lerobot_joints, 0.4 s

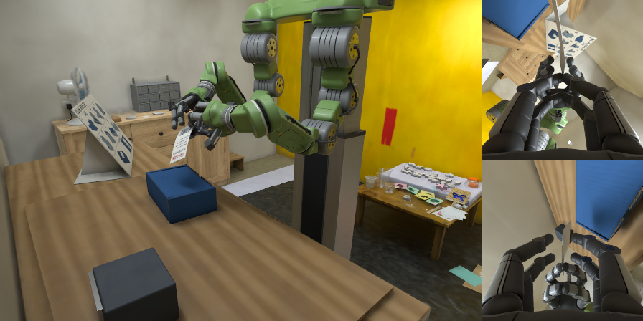R joints -25 -28 60 104 40 -94 -131, 499 57 231, 66 53 -53, -67 10 -73, 26, tips 19 -21 146, 18 21 147, -18 21 147, -18 -21 147. L joints 22 -23 68 73 132 -129 -155, 476 95 258, 22 -96 -18, 68 1 73, 0, tips 18 5 146, 18 -5 146, -18 -5 146, -18 4 147. Torso joints 716. Base. Camera 784 884 442, -46 -82 -34, -87 50 -2
{"right_j1.pos": -25.3, "right_j2.pos": -28.0, "right_j3.pos": 60.2, "right_j4.pos": 103.8, "right_j5.pos": 40.2, "right_j6.pos": -94.4, "right_j7.pos": -131.1, "right_grip.pos": 20, "right_thumb_x.pos": 18.5, "right_thumb_y.pos": -20.9, "right_thumb_z.pos": 146.4, "right_index_x.pos": 18.4, "right_index_y.pos": 20.7, "right_index_z.pos": 146.6, "right_middle_x.pos": -18.4, "right_middle_y.pos": 20.6, "right_middle_z.pos": 146.5, "right_ring_x.pos": -18.4, "right_ring_y.pos": -20.5, "right_ring_z.pos": 146.6, "left_j1.pos": 22.0, "left_j2.pos": -22.6, "left_j3.pos": 67.8, "left_j4.pos": 72.7, "left_j5.pos": 131.5, "left_j6.pos": -129.4, "left_j7.pos": -155.1, "left_grip.pos": 0, "left_thumb_x.pos": 18.4, "left_thumb_y.pos": 5.2, "left_thumb_z.pos": 145.7, "left_index_x.pos": 18.4, "left_index_y.pos": -5.0, "left_index_z.pos": 145.6, "left_middle_x.pos": -18.4, "left_middle_y.pos": -5.1, "left_middle_z.pos": 146.1, "left_ring_x.pos": -18.4, "left_ring_y.pos": 4.5, "left_ring_z.pos": 146.5, "t1.pos": 715.8, "forward.pos": 0.0, "left.pos": 0.0, "turn_left.pos": 0.0}

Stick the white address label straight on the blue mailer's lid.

{"right_j1.pos": -25.2, "right_j2.pos": -27.9, "right_j3.pos": 60.1, "right_j4.pos": 103.7, "right_j5.pos": 40.2, "right_j6.pos": -94.3, "right_j7.pos": -131.3, "right_grip.pos": 13, "right_thumb_x.pos": 18.5, "right_thumb_y.pos": -15.9, "right_thumb_z.pos": 146.4, "right_index_x.pos": 18.4, "right_index_y.pos": 15.7, "right_index_z.pos": 146.7, "right_middle_x.pos": -18.4, "right_middle_y.pos": 15.6, "right_middle_z.pos": 146.5, "right_ring_x.pos": -18.4, "right_ring_y.pos": -15.5, "right_ring_z.pos": 146.6, "left_j1.pos": 22.0, "left_j2.pos": -22.6, "left_j3.pos": 67.8, "left_j4.pos": 72.7, "left_j5.pos": 131.5, "left_j6.pos": -129.4, "left_j7.pos": -155.1, "left_grip.pos": 0, "left_thumb_x.pos": 18.4, "left_thumb_y.pos": -15.0, "left_thumb_z.pos": 133.9, "left_index_x.pos": 18.4, "left_index_y.pos": 24.3, "left_index_z.pos": 127.0, "left_middle_x.pos": -18.4, "left_middle_y.pos": 25.0, "left_middle_z.pos": 125.8, "left_ring_x.pos": -18.4, "left_ring_y.pos": -27.2, "left_ring_z.pos": 125.2, "t1.pos": 715.8, "forward.pos": 0.0, "left.pos": 0.0, "turn_left.pos": 0.0}
